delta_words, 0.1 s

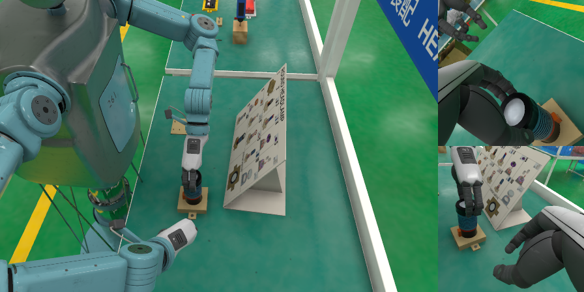R -97 722 367, -25 88 41, 85 0 53, 12, tips 16 28 124, 15 66 125, 6 43 74. L -68 774 572, -1 100 1, 5 -1 100, 51, tips 16 -13 124, 24 -79 125, 6 -79 125. Base. Camera 904, 1 75 67, 100 -1 0

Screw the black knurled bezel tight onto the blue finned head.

R right 0 close 1t500500500i500500500m500501500 L right 1 near 1 cw 22 close 15t500487498i499507499m500507499
